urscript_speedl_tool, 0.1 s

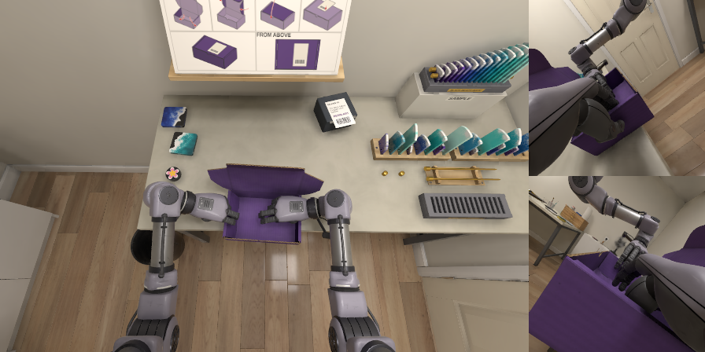R 23 787 152, -53 85 -2, -85 -53 -3, 37, tips 15 25 120, 23 76 126, 5 76 125, -11 40 66, -27 38 59. L -121 764 147, 27 96 -3, -95 28 11, 12, tips 15 -40 122, 22 -68 125, 5 -67 125, -12 -42 58, -28 -40 52. Base. Head 0 69. Camera 1661, 0 93 36, 100 0 0

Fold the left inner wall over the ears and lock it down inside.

speedl(in_tool([0.000, 0.000, 0.000, 0.00, 0.00, 0.00]), a=5) # right
rq_move(113) # right
set_thumb([0.000, 0.000, 0.000]) # right
set_index([0.000, 0.000, 0.000]) # right
set_middle([0.000, 0.000, 0.000]) # right
set_ring([0.000, 0.000, 0.000]) # right
set_little([0.000, 0.000, 0.000]) # right
speedl(in_tool([-0.009, 0.001, -0.001, 0.12, -0.02, 0.00]), a=5) # left
rq_move(255) # left
set_thumb([-0.003, -0.013, -0.020]) # left
set_index([-0.001, 0.016, -0.008]) # left
set_middle([0.000, 0.013, -0.009]) # left
set_ring([-0.001, 0.001, -0.012]) # left
set_little([0.000, 0.000, 0.000]) # left
set_base([0.000, 0.000, 0.00])
set_head([0.00, 0.00])
